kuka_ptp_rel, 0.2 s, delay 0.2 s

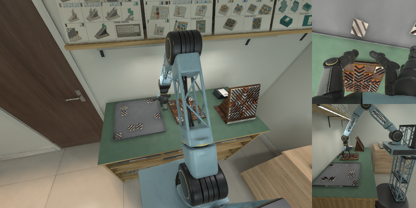R joints 3 43 -2 106 2 31 -11, 704 -56 96, 0 -1 -100, 100 7 0, 31, tips 0 -28 176, 30 124 157, 0 26 178, -30 125 157. Torso joints 650. Base. Head -14 47. Camera 17 184 921, 66 -17 -73, -24 -97 0

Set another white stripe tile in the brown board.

PTP_REL {A1 -0.66, A2 0.43, A3 1.37, A4 0.69, A5 -2.56, A6 -0.91, A7 -3.83}
GRIP(30.9)
